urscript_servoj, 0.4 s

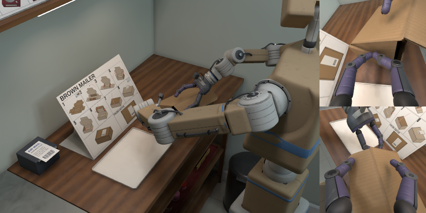R joints 51 23 -62 95 -42 -29 147, 477 6 152, 44 65 -62, 87 -47 13, 87, tips 0 -52 146, 0 51 147. L joints 64 23 -85 58 -28 18 134, 541 62 93, 29 -77 -57, -95 -28 -11, 0, tips 0 6 145, 0 -7 146. Torso joints 607. Base. Camera -279 1061 1058, 52 -62 -58, -77 -64 0
servoj([0.8857, 0.4014, -1.0874, 1.6632, -0.7282, -0.5078, 2.5718]) # right
rq_move(78) # right
set_thumb([0.000, -0.052, 0.146]) # right
set_index([0.000, 0.051, 0.147]) # right
servoj([1.1103, 0.4093, -1.4919, 1.0204, -0.4926, 0.3220, 2.3446]) # left
rq_move(255) # left
set_thumb([0.000, 0.006, 0.145]) # left
set_index([0.000, -0.007, 0.146]) # left
set_torso([0.607])
set_base([0.000, 0.000, 0.0000])

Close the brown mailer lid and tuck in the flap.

servoj([0.8967, 0.3712, -1.1355, 1.6611, -0.6883, -0.6336, 2.4991]) # right
set_thumb([0.000, -0.053, 0.146]) # right
servoj([1.1050, 0.3889, -1.4989, 0.9819, -0.4886, 0.3332, 2.3370]) # left
set_thumb([0.000, -0.019, 0.128]) # left
set_index([0.000, 0.031, 0.117]) # left
set_base([0.000, 0.000, -0.0001])
